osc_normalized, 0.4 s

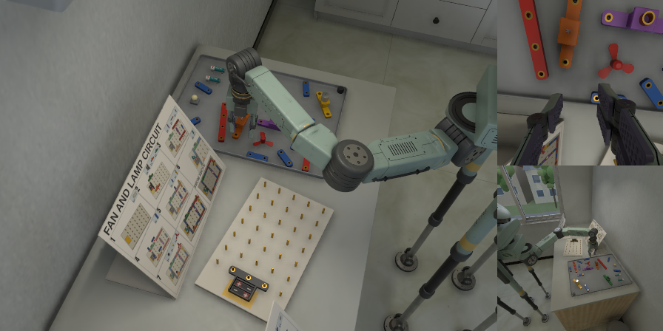R 799 41 98, 0 0 -100, -99 -11 0, 42. Base. Camera 554 939 1227, 14 -56 -82, -96 -28 3

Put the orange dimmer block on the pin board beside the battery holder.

[0.137, -0.423, -0.108, -0.007, 0.004, -0.280, 0.31, 0.000, 0.000, 0.000]
